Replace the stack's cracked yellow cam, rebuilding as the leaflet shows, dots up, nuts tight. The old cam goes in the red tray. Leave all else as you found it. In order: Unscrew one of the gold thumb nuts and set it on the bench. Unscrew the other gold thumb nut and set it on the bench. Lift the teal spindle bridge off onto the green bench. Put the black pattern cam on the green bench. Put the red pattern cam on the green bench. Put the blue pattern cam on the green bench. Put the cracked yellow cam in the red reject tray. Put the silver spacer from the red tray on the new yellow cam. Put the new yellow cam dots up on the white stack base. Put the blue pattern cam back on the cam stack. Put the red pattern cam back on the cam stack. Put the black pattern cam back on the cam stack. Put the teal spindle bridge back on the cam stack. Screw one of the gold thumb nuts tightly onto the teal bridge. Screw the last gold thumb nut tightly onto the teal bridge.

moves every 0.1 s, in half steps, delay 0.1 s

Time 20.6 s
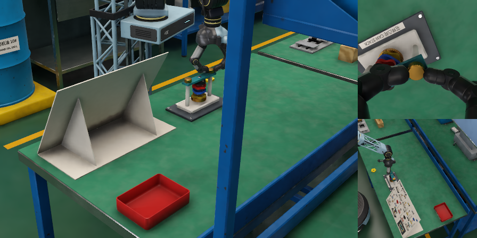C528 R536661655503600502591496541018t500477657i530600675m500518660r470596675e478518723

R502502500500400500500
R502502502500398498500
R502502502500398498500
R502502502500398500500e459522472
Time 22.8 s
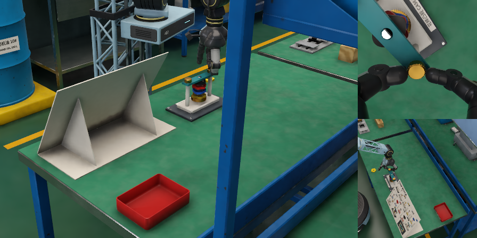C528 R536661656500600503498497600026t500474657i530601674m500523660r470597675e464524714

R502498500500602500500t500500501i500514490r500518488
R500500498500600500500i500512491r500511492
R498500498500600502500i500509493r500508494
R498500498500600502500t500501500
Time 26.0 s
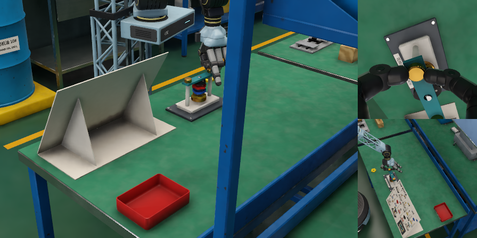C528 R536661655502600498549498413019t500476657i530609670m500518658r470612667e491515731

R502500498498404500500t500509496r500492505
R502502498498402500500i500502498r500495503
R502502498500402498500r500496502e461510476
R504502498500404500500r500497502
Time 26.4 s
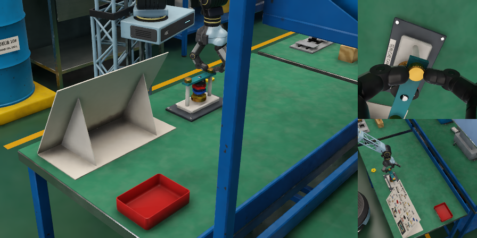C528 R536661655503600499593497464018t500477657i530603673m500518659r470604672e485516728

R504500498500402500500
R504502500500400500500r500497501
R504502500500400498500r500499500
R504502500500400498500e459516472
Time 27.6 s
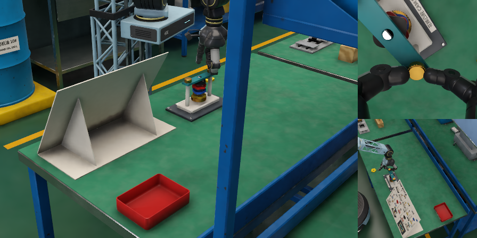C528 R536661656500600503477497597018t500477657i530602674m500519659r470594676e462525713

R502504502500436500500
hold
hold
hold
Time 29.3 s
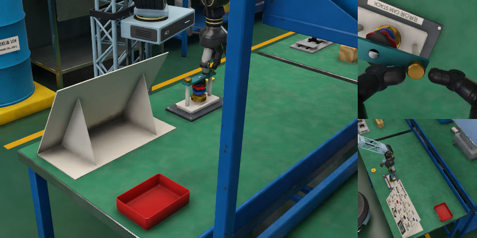C528 R537661655502600503551497586030t500472657i530611668m500525660r470608669e471521718

R500498500500600500500i500509493r500510492
R498500498502600500500i500506495r500507495
R496500498502600500500r500504497
R498500498500598502500i500502498
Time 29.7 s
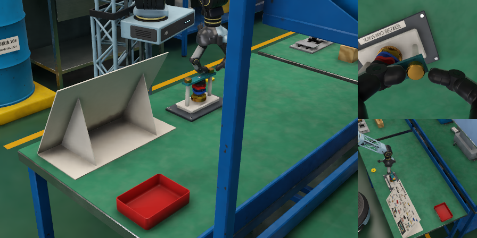C528 R536661655504600501595496530030t500472658i530622659m500525660r470623658e478518723

R500498500500598502500
R500498500500596500500r500502498
R496500500500596500500e527494517
R496500500500596500500
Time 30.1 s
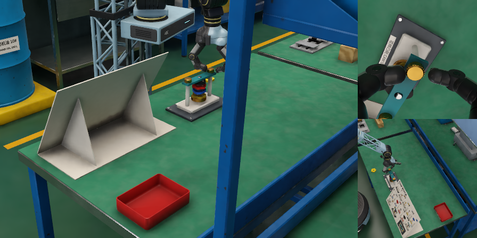C528 R536661655503600500592497461030t500472658i530624657m500525660r470622659e485516727

R498500502500596500500
R500500502500594500500
R498500504502592502500
R498500502502592502500
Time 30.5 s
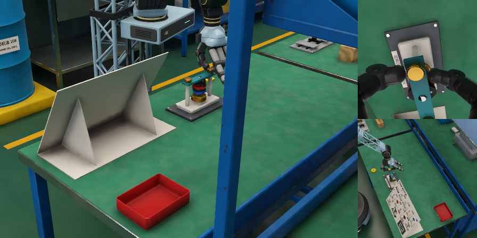C528 R536661655502600498546497411030t500472658i530624657m500525660r470623659e491515731

R500500502500586500500
R500500502498556500500
hold
R500500500500502500500
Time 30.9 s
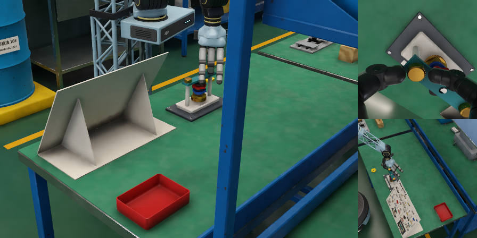C528 R535661655501600498491498400030t500472658i530624657m500525660r470623659e497514734

hold
Rt500502500m500499500r500502498
Rt500505500m500496500
hold
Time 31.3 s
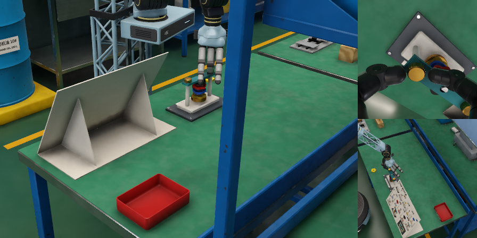C528 R535661655501600498490498401029t500473658i530624657m500525660r470622659e497514734

R500502500500498500500t500504500m500496500
Rt500498500m500496500
R500500498500498500500t500500499i500499501m500497499r500502498
R500500498500492500500t500504497i500494505m500493496r500499501
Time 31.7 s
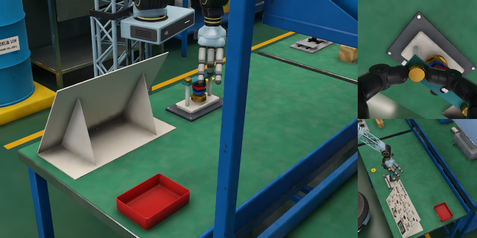C528 R535661655501600498491498400023t500475658i530624657m500520660r470622660e497514734

R500500500500460500500t500509496i500493506m500489494r500495504
R500500500500428500500i500492506r500492506
R500500498500410500500t500509497i500492506m500488495r500491506e465502481
R502500498500406500500i500492506r500492506
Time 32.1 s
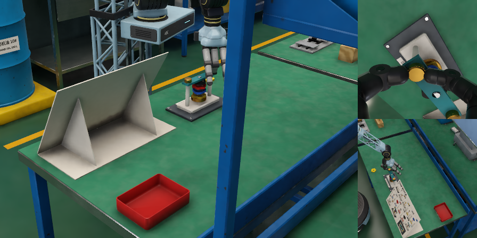C528 R535661655502600498525498403019t500476657i530616664m500519658r470615665e495514732

R502500496500406500500i500492505r500492505
R502500498500406500500i500492505r500492505
R502500498500404500500i500492505r500495503
R502500498500404498500i500492505r500495503
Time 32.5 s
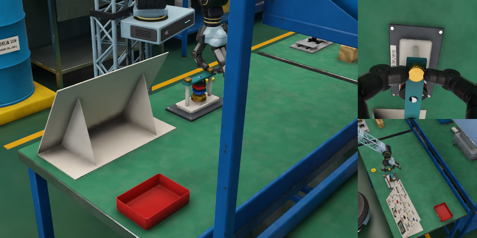C528 R536661655502600499580498440019t500476657i530607670m500518659r470605672e488515729

R502500498500402498500i500492505r500495502
R504500498500402498500e461512476
R504502498500402500500i500497501r500497501
R504502498500400500500r500495502
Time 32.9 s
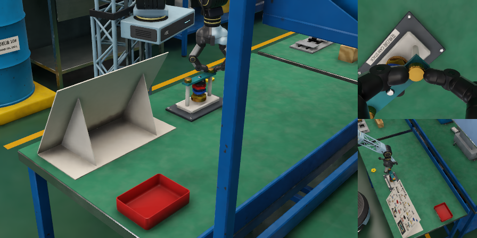C528 R536661655503600501600497506019t500476657i530599675m500519659r470599674e481517725

R504500498498400498500
R504502500500400498500i500497501
R504502500500398500500e461518472
R504502500500398500500
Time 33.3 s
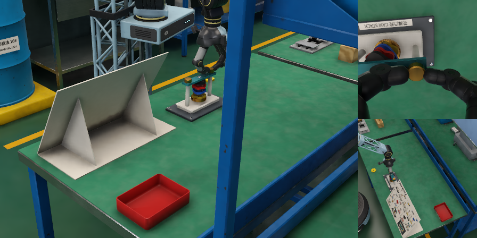C528 R536661655503600502571497570019t500477657i530596676m500519659r470595676e474519721

R504502500500398500500
R504502500500398500500
R502502502500396500500
R502502502500396498500
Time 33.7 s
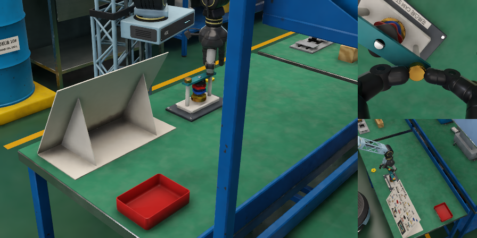C528 R536661656501600503506497600019t500477657i530595676m500519659r470595676e466523715

R500502502500394500500e455530468
R500502502500400500500
R500502500500436500500
hold
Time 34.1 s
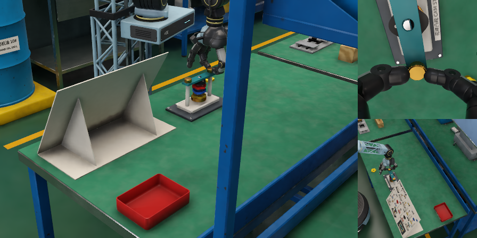C528 R536661656499600502439498579018t500477657i530595676m500519659r470595676e458528710

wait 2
Rt500504498m500493497
Rt500501500m500499500
Rt500499500m500501500
R500500500500510500500
R500500500500546500500t500498500
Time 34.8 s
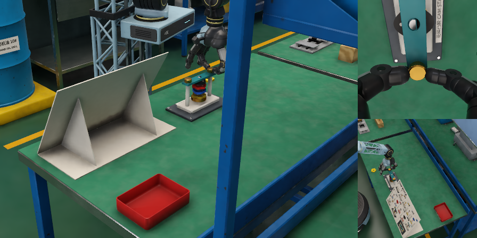C528 R536661656499600502436498577021t500477657i530595676m500521660r470595676e457529709

R502500500502582500500m500500499
R504500500502602500500t500496500m500503500
R502500498500606500500t500496500
R500498498500606502500
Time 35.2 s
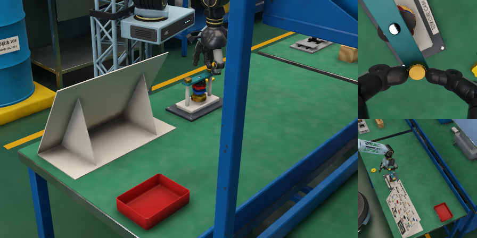C528 R537661656500600503479497598024t500475657i530595676m500522659r470595676e462525712

R502498498500602502500t500499500i500513493m500502500r500513493
R502500496500602500500t500500501i500520489r500517491
R500500498500600500500i500522486m500501501r500517490
R498498498500600500500i500516489r500515489e531486521
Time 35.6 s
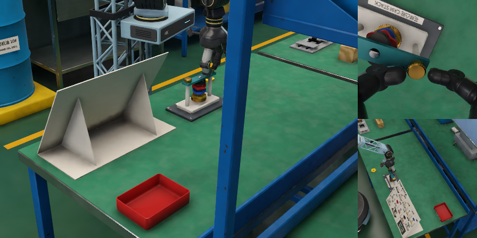C528 R537661655502600503551497586029t500472657i530605671m500525659r470605671e471521718

R498498498500600500500i500511491r500513490
R498500498500602500500
R498500500500600500500i500504497
R498500500502598500500r500503498
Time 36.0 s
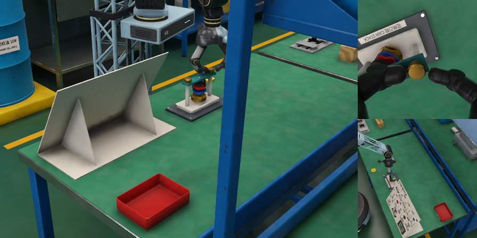C528 R536661655504600501595496530030t500472658i530622659m500525660r470622659e478518723

R498500498502598500500i500501499
R498500500500596502500
R498500502500596502500
R498498502500596500500
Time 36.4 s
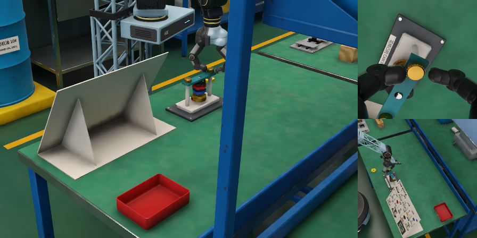C528 R536661654503600500592497461030t500472658i530624657m500525660r470625657e485516727

R498498500500596500500e525496515
R498500502500594500500
R498500502500592502500
R498500502500592502500
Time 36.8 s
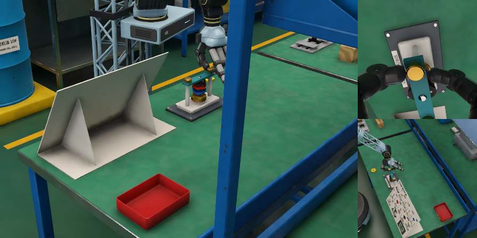C528 R535661655502600498546497411030t500472658i530624657m500525660r470625657e491515730

R500500502500586500500
R500500502500556500500
hold
hold
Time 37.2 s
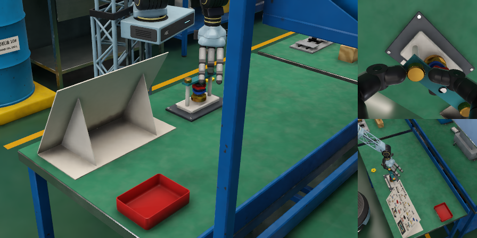C528 R535661655501600498491498400030t500472658i530624657m500525660r470625657e497514733

hold
R500502500t500504500m500496500
Rt500505500m500495500
R500502500500498500500m500495500
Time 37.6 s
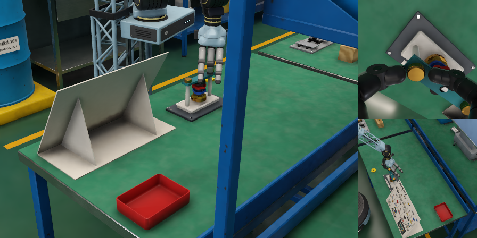C528 R535661655500600498490498400029t500473658i530624657m500525660r470625657e497514733

Rt500499500m500499500
R498500500500498500500t500501499i500498502m500496498r500499501
R498500500500492500500t500505497i500494505m500491495r500495504
R500500500500462500500t500508496i500493506m500487493r500491507
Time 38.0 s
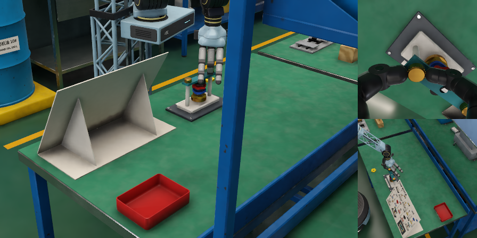C528 R535661655500600498492498400023t500474658i530624657m500521660r470624657e497514733

R502500498500428500500t500506497i500492506m500491495r500492507
R502500498500410500500t500505498i500492506m500493497r500492506
R502498498500406500500t500506498i500492506m500492497r500492506
R502500498500406500500t500507497i500492505m500490496r500492505
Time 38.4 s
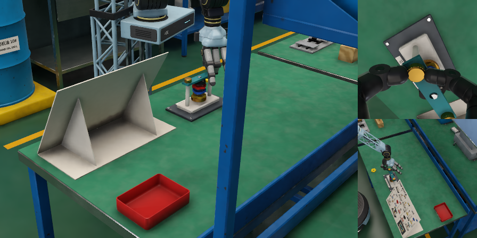C528 R535662655501600498533498406020t500476657i530615664m500519659r470615665e493515731

R502500498500404498500t500508496i500492505m500488494r500492505e461506480
R502500498500404498500t500509496i500492505m500487494r500492505
R502500498500404500500i500492505m500488494r500492505
R504500500500404500500i500492504
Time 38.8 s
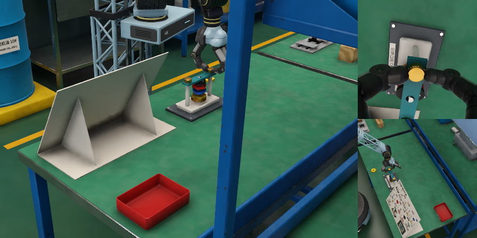C528 R536661655503600499585497448019t500476657i530606671m500519659r470605671e486516728

R504500500500402498500i500493503
R504500500500402498500e461512476
R504500500500400500500i500496502
R504500500500400500500
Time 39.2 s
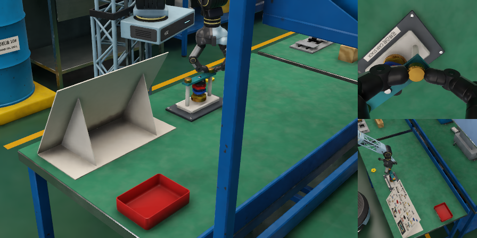C528 R536661655503600501599496515019t500476657i530597675m500519659r470600675e479517724

R504500500500398500500
R502500502500398498500
R502500502500398498500
R502500502500400500500e459520472
